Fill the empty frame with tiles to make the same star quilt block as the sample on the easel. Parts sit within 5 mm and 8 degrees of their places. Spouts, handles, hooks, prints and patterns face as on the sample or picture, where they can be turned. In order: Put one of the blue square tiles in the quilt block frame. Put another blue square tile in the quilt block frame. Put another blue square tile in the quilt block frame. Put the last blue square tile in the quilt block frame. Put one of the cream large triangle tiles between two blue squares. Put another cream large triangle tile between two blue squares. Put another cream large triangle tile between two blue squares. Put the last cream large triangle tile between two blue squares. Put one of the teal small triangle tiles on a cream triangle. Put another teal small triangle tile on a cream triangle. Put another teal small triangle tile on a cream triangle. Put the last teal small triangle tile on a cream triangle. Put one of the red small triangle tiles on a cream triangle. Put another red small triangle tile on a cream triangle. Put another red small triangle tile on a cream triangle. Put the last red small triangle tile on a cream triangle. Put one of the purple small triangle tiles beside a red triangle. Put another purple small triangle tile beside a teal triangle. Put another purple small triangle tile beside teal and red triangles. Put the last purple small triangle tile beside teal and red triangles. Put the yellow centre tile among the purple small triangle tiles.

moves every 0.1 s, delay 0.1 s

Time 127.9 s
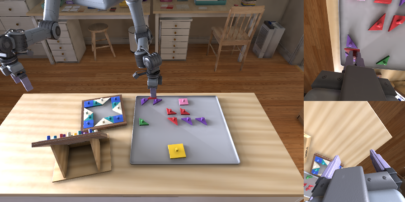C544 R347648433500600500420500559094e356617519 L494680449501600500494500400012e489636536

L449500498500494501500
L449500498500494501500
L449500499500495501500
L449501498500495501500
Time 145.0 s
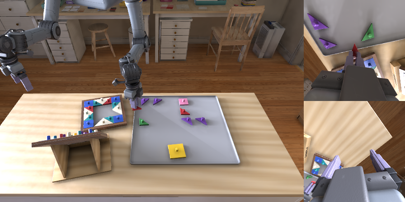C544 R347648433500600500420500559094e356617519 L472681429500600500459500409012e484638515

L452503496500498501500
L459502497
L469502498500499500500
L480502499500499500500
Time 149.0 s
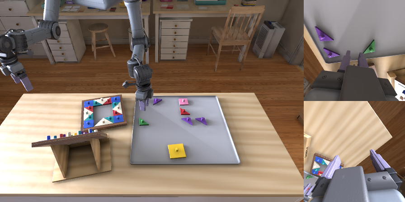C544 R347648433500600500420500559094e356617519 L499683429499600500467500406027e483638516

L553502502500497499500
L553503503500498499500
L553504503500498499500
L553505503500498499500
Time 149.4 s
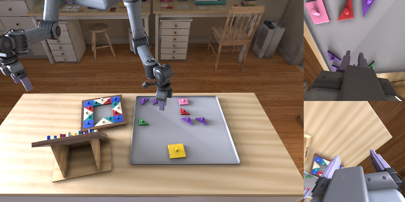C544 R347648433500600500420500559094e356617519 L520684430500600500470500405027e485637510

L548505502
L540505502500499500500
L529504501
L520502501
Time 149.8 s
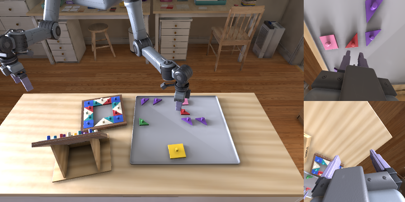C544 R347648433500600500420500559094e356617519 L541687431499600500472500404027e489636503

L510501501
hold
hold
L499506500
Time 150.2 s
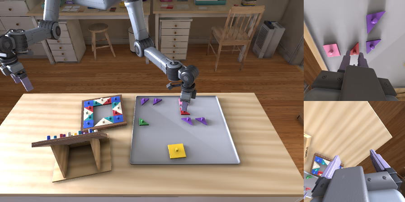C544 R347648433500600500420500559094e356617519 L544687431500600500472500404027e490635502

L499511500
L499513500
L500512499500499500473
L500507500
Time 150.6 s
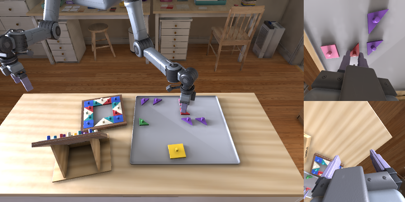C544 R347648433500600500420500559094e356617519 L543692431500600500472500404027e489635501

L500503500
hold
hold
hold
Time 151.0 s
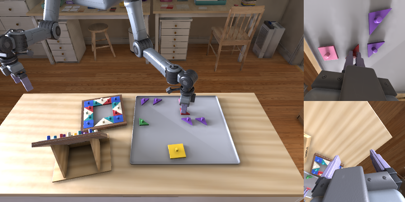C544 R347648433500600500420500559094e356617519 L543693431500600500473500404012e489635501

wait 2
L500494500
L499488500500501500500
L494483499500502500500
L486481498500504500500
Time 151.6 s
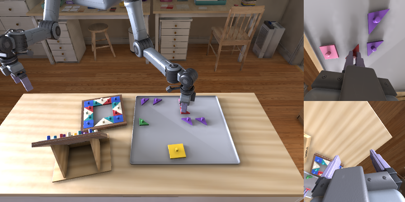C544 R347648433500600500420500559094e356617519 L543689431500600500472500404012e489635503

L476481497500507500500
L467483495500511500500
L458489493500514500500
L452494493500516501500
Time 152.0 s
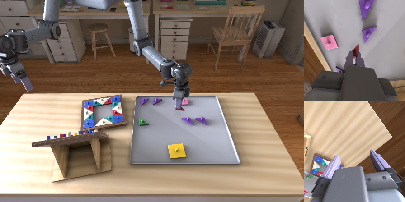C544 R347648433500600500420500559094e356617519 L528681428501600500457500410012e487637508

L449497493500517501500
L449499492500517500500
L449500492500517500500
L450500492500517501500
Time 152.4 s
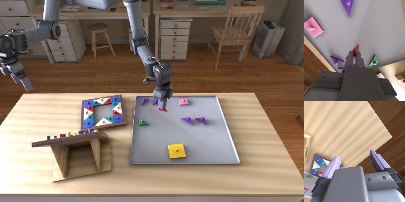C544 R347648433500600500420500559094e356617519 L508680426501600500437500422012e483638512

L449500492500517501500
L449500492500517500500
L449500492500517500500
L450500491500517501500
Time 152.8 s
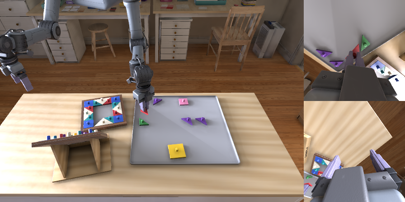C544 R347648433500600500420500559094e356617519 L486680423501600500419501442012e480638512

L449500491500517501500
L449501492500517500500
L449502493500517500500
L449502493500517501500
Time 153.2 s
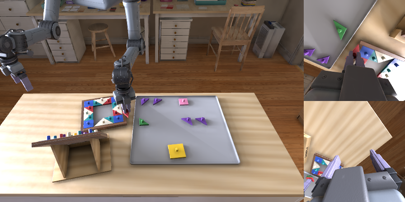C544 R347648433500600500420500559094e356617519 L463681419501600500406501465012e476637507

L449502492500517501500
L451503492500517501500
L456503493500516500500
L462503494500514500500
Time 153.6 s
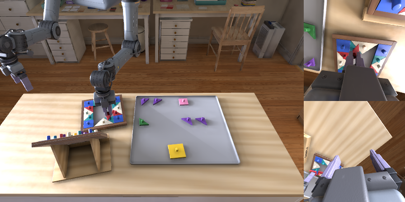C544 R347648433500600500420500559094e356617519 L440682416500600500400500491012e469636500

L473502496500510501500
L482501498500507501500
L491501499500504500500
hold
